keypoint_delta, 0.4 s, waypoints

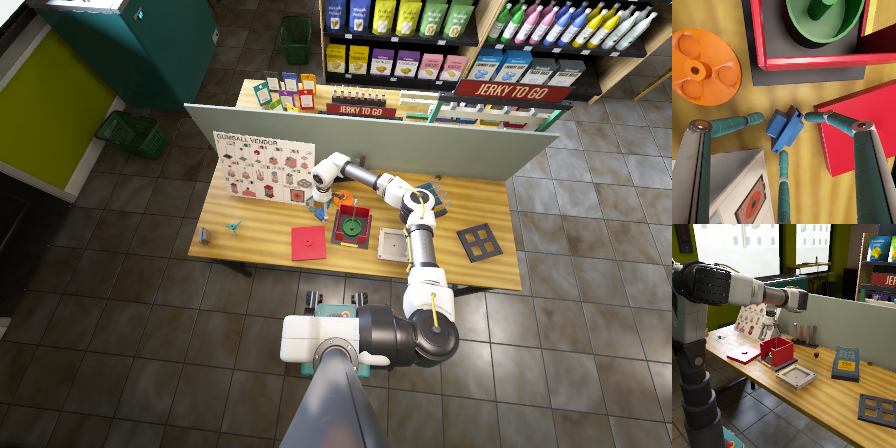R -73 1091 481, -9 99 -11, -67 -14 -72, 72, tips 0 -42 199, 37 21 199, -37 21 199. Base. Camera 1126, 0 93 36, 100 0 0

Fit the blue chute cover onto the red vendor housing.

R500505500497499497503501504t500503500i498499500m502499500 B500500500
